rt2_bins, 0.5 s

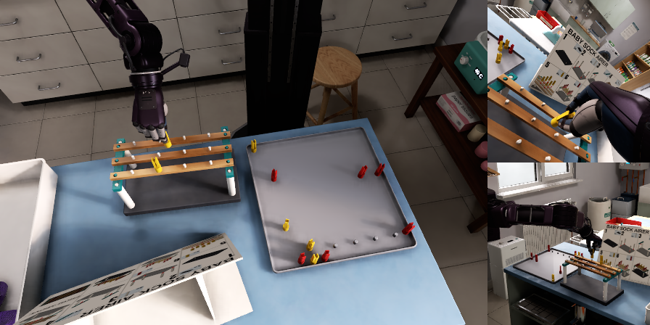R 516 -248 217, 4 1 -100, 99 16 4, 0, tips 12 29 104, 14 46 105, 6 37 55, -8 35 49, -18 34 44. Base. Camera 940 -15 809, -53 -8 -84, -10 99 -3

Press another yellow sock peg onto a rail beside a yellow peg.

0 131 112 113 128 128 128 254 128 128 128 128 128 128 128 128 128 128 128 128 128 128 128 128 128 128
